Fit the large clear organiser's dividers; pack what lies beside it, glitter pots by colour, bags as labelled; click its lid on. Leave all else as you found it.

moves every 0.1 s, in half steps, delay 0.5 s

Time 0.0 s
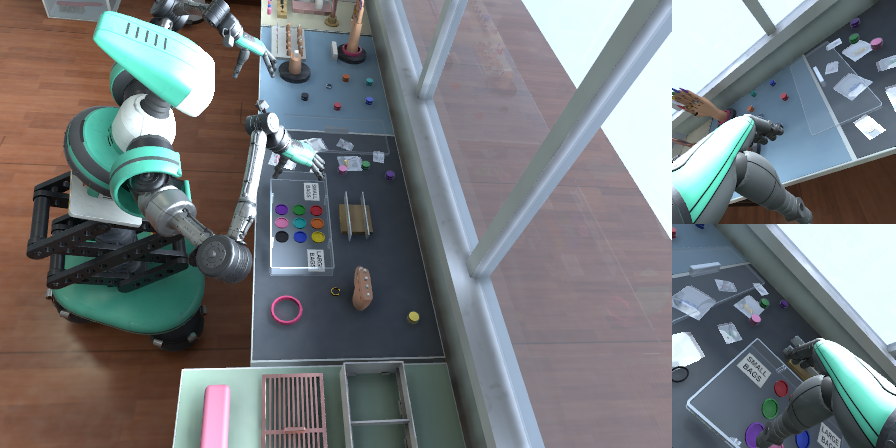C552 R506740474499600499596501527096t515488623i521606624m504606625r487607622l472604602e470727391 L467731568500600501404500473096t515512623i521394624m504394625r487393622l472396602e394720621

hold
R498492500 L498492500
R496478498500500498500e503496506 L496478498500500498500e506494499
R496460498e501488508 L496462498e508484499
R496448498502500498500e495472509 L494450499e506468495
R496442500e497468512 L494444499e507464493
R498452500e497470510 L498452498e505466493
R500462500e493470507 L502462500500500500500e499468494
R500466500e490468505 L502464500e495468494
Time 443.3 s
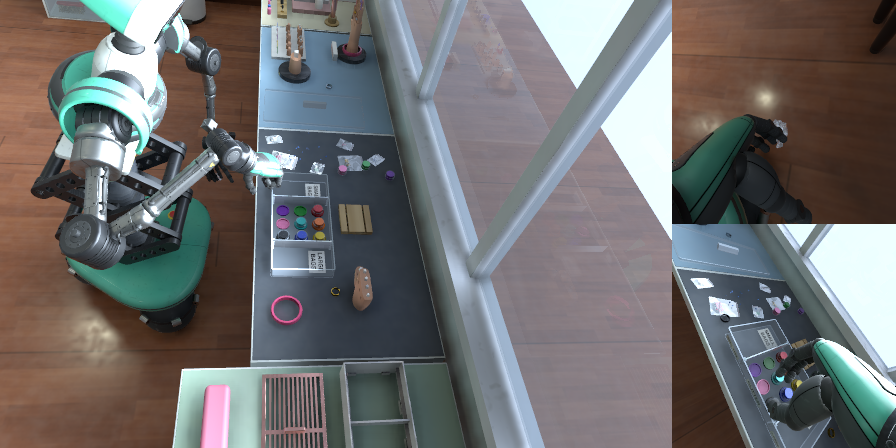C552 R484727447500600500579500562031t516524624i523569625m506570625r490540566l479539560e405716388 L435888601546585473559448438092t515512623i522410626m504401626r487409622l469405607e420755613

L498492500e500492498
L500492500e500492498
hold
L500498500
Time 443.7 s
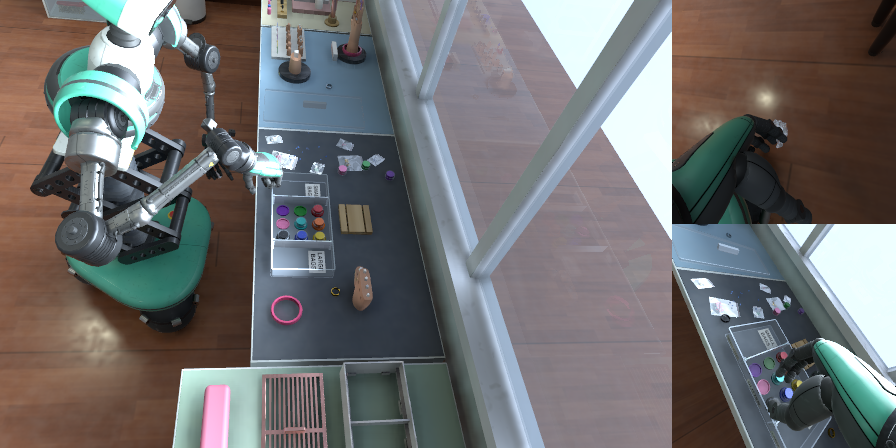C552 R484727447500600500579500562031t516524624i523569625m506570625r490540566l479539560e403714388 L435885602546585473559448438092t515512623i522410626m504401626r487409622l469405607e419751611

hold
hold
hold
hold
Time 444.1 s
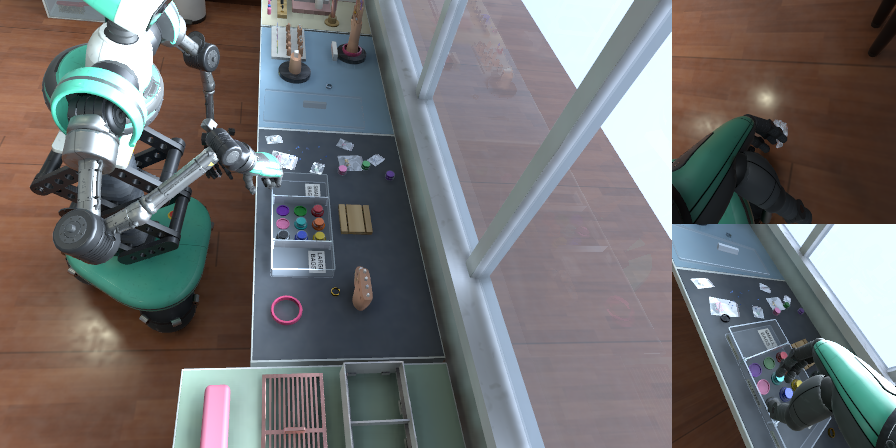C552 R484727447500600500579500562031t516524624i523569625m506570625r490540566l479539560e402713389 L434884601546585473559448438092t515512623i522410626m504401626r487409622l469405607e419749610

hold
hold
hold
hold
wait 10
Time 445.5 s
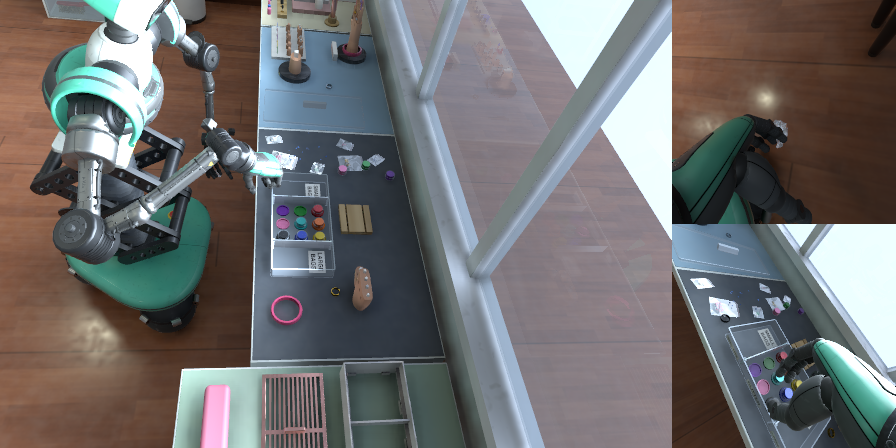C552 R484727447500600500579500562031t516524624i523569625m506570625r490540566l479539560e402713389 L434884601546585473559448438092t515512623i522410626m504401626r487409622l469405607e419749610

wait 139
L497488508498492502500
L492476519498484502500
L489462531498474504500
L485452538496466504500
L484446540496462504500
L484446542496462504500
L486448542496462504500
L486448542494462505500
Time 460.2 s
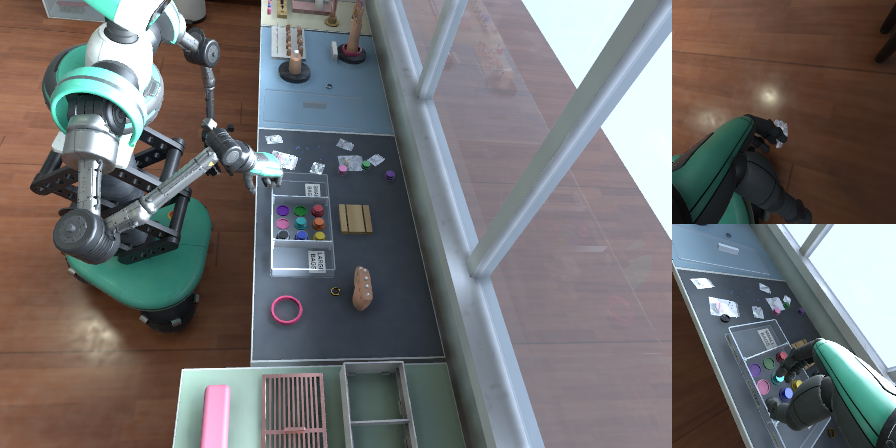C552 R484727447500600500579500562031t516524624i523569625m506570625r490540566l479539560e402713389 L433880604547585476565449443092t515512623i522410626m504401626r487409622l469405607e419747613

L486446542494462505500
L484446544496462504500
L484446544496462504500
L484446542496462504500
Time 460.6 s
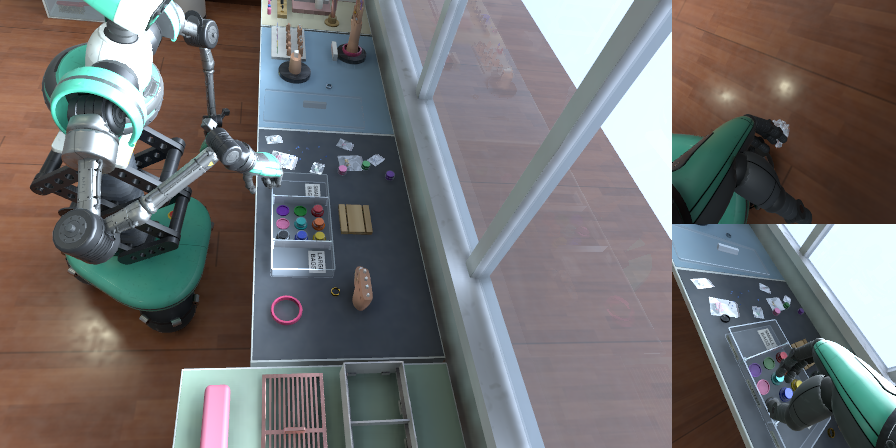C552 R484727447500600500579500562031t516524624i523569625m506570625r490540566l479539560e402713389 L429869613549586488579450465092t515512623i522410626m504401626r487409622l469405607e417736624

L488446541496462504500
L490446541497462506500
L490444539497464506500
L491442537496464504500
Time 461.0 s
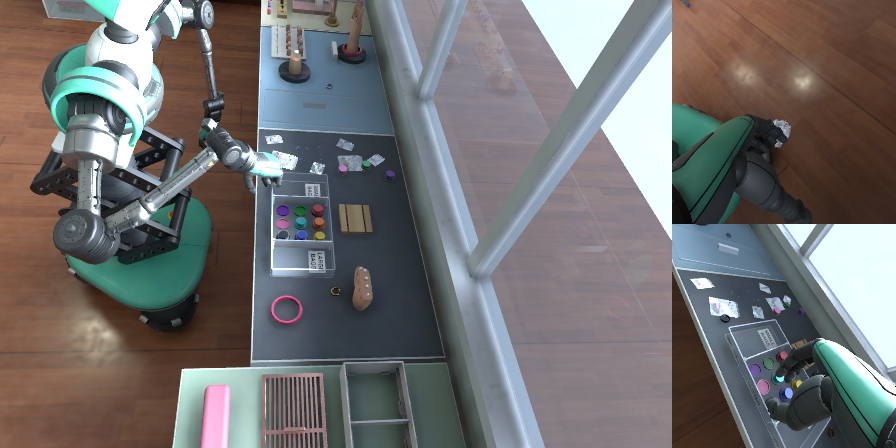C552 R484727447500600500579500562031t516524624i523569625m506570625r490540566l479539560e402713389 L426858623548588499587452491092t515512623i522410626m504401625r487409622l469405607e412725633

L493442535494462505500
L495444533494462505500
L497444532494462505500
L499444530494462505500
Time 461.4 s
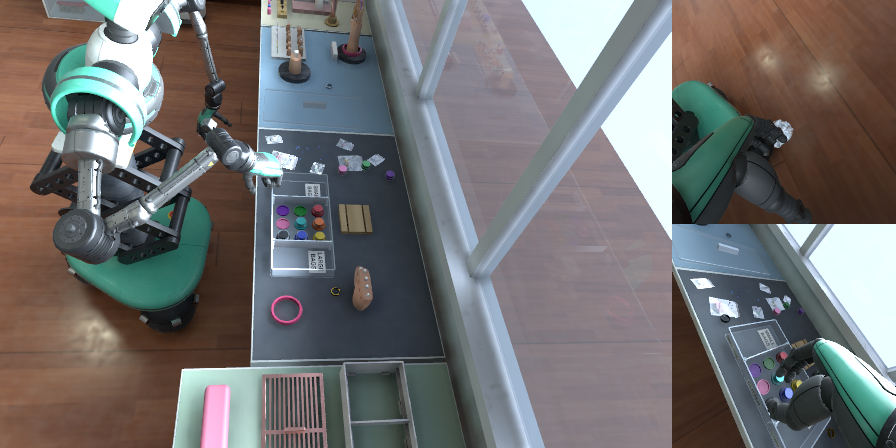C552 R484727447500600500579500562031t516524624i523569625m506570625r490540566l479539560e402713389 L423846632543590510588456518092t515512623i521410626m504401625r487409622l469405607e405714639

L501444530494462505500
L501442528494462505500
L501442528494462505500
L503442528492462505500
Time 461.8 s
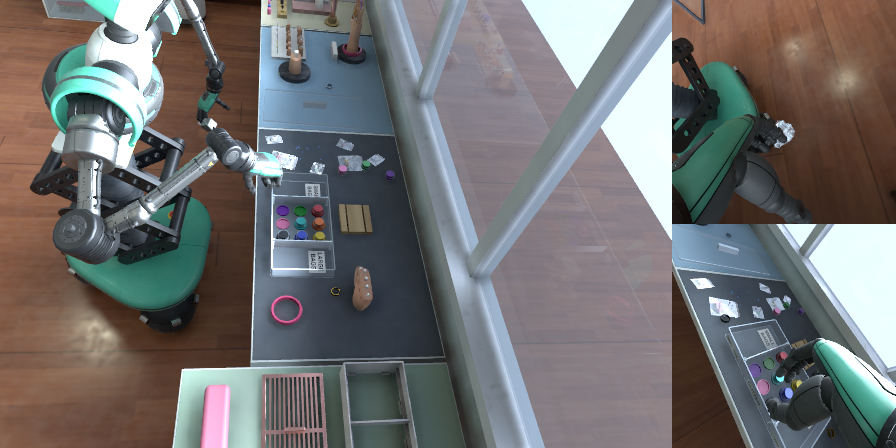C552 R484727447500600500579500562031t516524624i523569625m506570625r490540566l479539560e402713389 L421834639536592517581460543092t515512623i521410626m504401626r487409622l469405607e396704642

L503442528492462505500
L502440526494462505500e465482495
L502440526494462505500e463484493
L502440526494462505500e467486493
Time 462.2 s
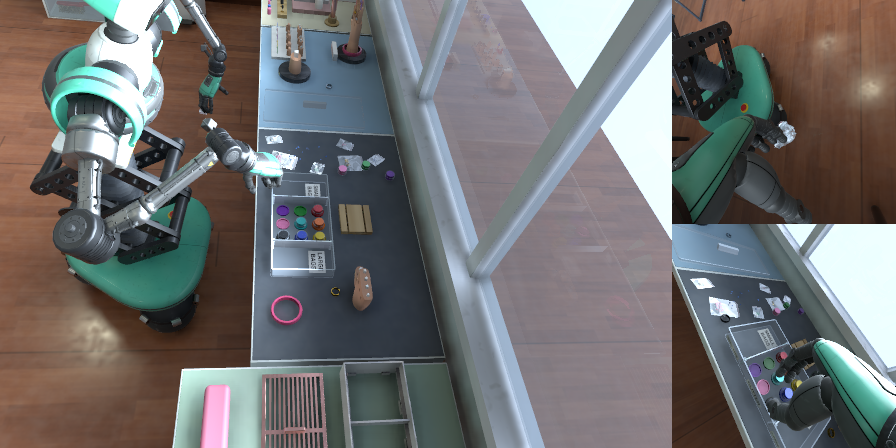C552 R484727447500600500579500562031t516524624i523569625m506570625r490540566l479539560e402713389 L421821645527594522566465567092t515512623i521410626m504401626r487409622l469405607e388697643

L504442524495462507500
L506440522494462505500
L508440519494462505500
L508436517492462505500
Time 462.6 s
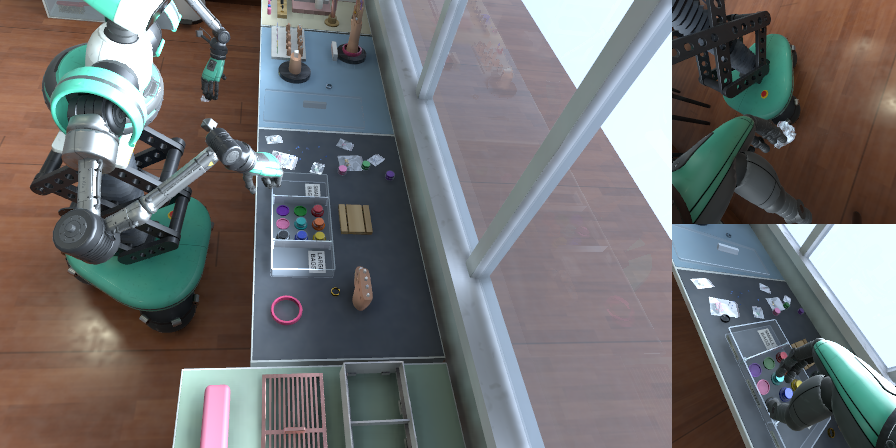C552 R484727447500600500579500562031t516524624i523569625m506570625r490540566l479539560e402713389 L421809651517596523546471584092t515512623i521410626m504401626r487409622l469405607e380691642

L511418515490464503500
L517400514488464499500
L521390508488464497500
L524388502488466497500
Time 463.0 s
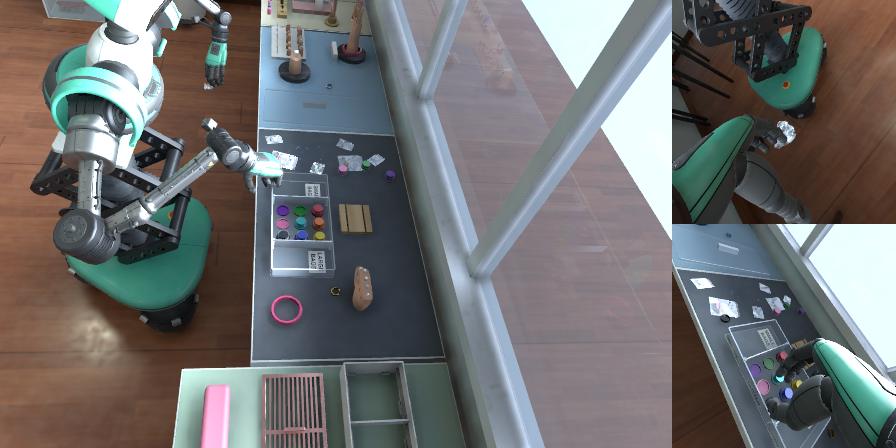C552 R484727447500600500579500562031t516524624i523569625m506570625r490540566l479539560e402713389 L421794656506597522518477596092t515512623i521410626m504401626r487409622l469405607e373687640

L526390498488466497500
L528392495488466497500
L531394491488464497500
L535402483488466497500
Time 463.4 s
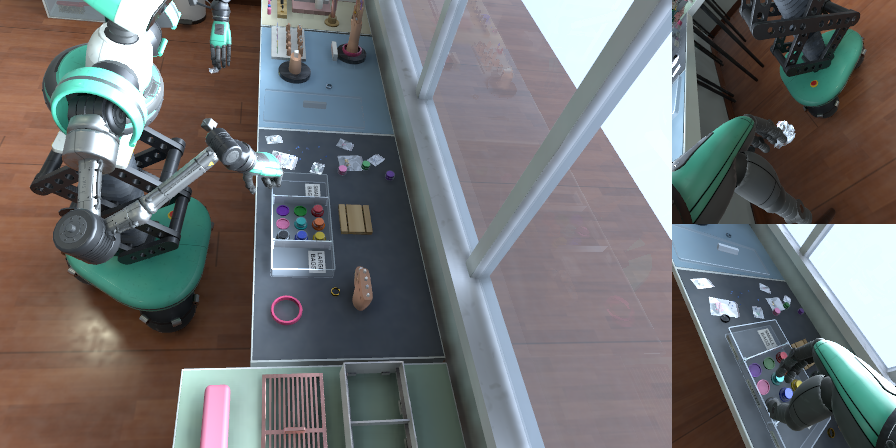C552 R484727447500600500579500562031t516524624i523569625m506570625r490540566l479539560e402713389 L424777658501599515494485599092t515512623i521410626m504401626r487409622l469405607e368684638

L543418462490472499500
L553436441492480499500
L561460422496488500500
L564478412498494500500
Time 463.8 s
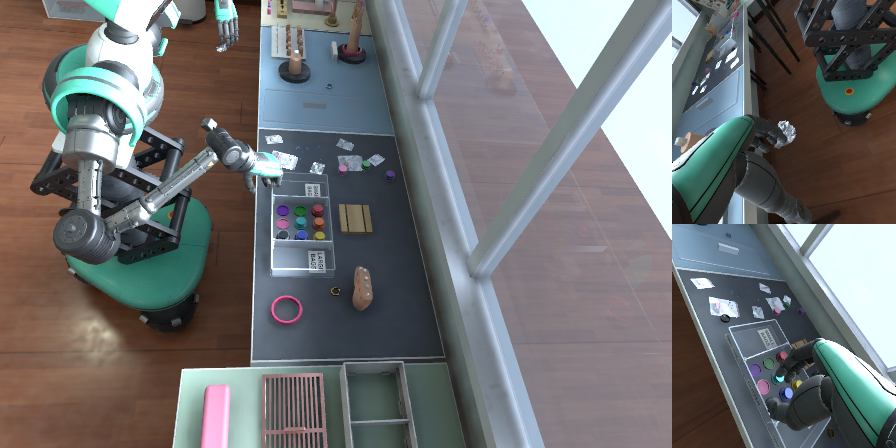C552 R484727447500600500579500562031t516524624i523569625m506570625r490540566l479539560e402713389 L429754658500600507469494595092t515512623i521410626m504401626r487409622l469405607e362680635

L566488407500496500500
L564492408500496498500
L563492406500496498500
L563490406498494498500
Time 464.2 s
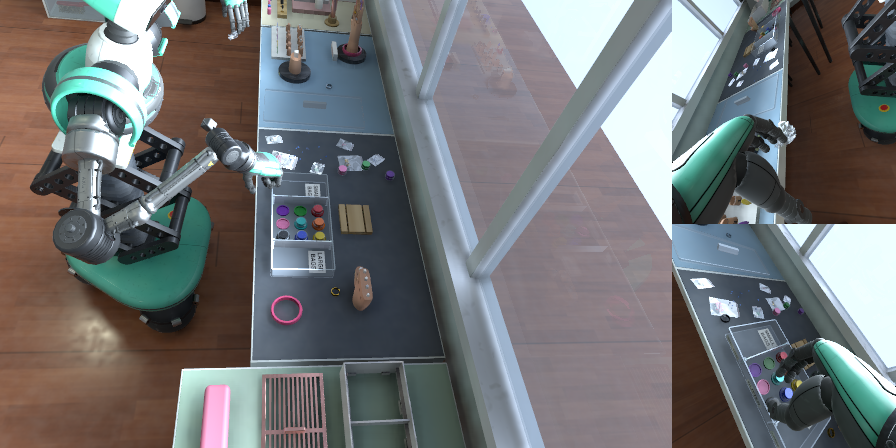C552 R484727447500600500579500562031t516524624i523569625m506570625r490540566l479539560e402713389 L439738648500600500452500588092t515512623i521410626m504401626r487409622l469405607e359677633

L563490406
L565492405498496498500
L566492407500496498500
L564490408500494498500
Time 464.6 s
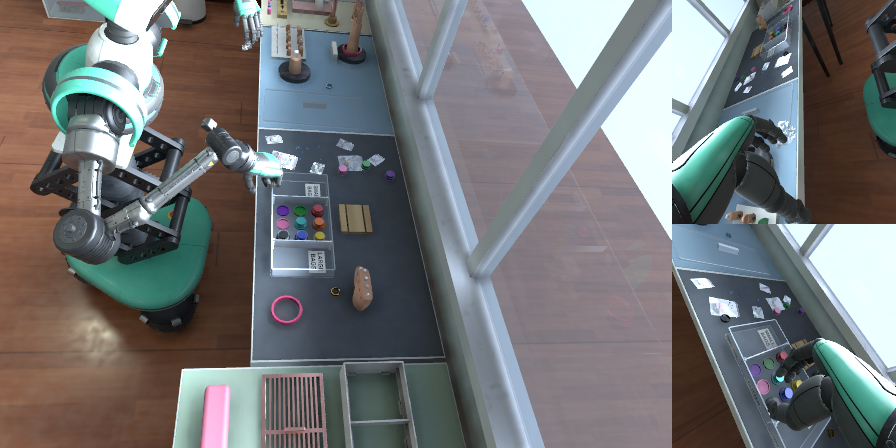C552 R484727447500600500579500562031t516524624i523569625m506570625r490540566l479539560e402713389 L453735628500600501449499586092t515512623i521410626m504401626r487409622l469405607e363677635

L562490408
L560490412498496498500
L550492429498496500500
L534494451498496500500
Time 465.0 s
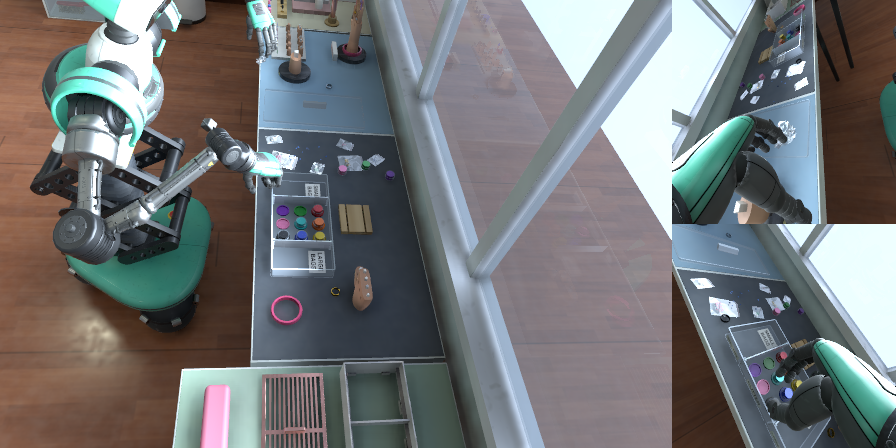C552 R484727447500600500579500562031t516524624i523569625m506570625r490540566l479539560e402713389 L467733608500600500446500584092t515512623i521410626m504401626r487409622l469405607e373679639

L518496474
R498498500
hold
hold
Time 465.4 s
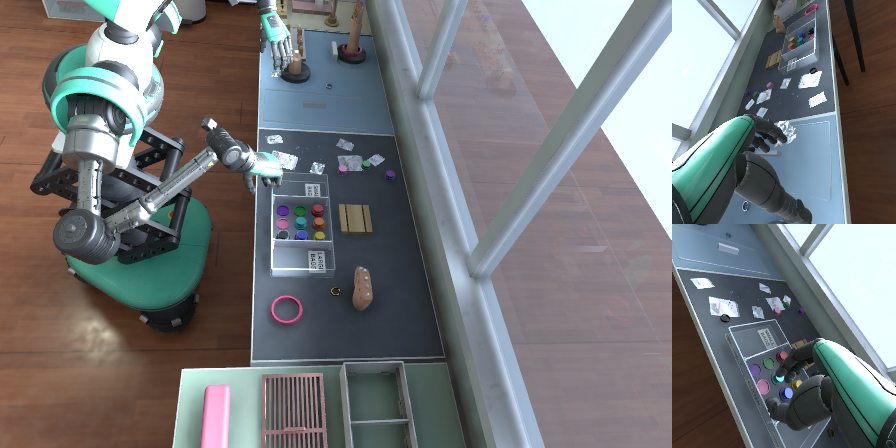C552 R484727447500600500579500562031t516524624i523569625m506570625r490540566l479539560e402713389 L480731589500600500444500583092t515512623i521410626m504401626r487409622l469405607e390688643

hold
hold
L498500502
L498502502
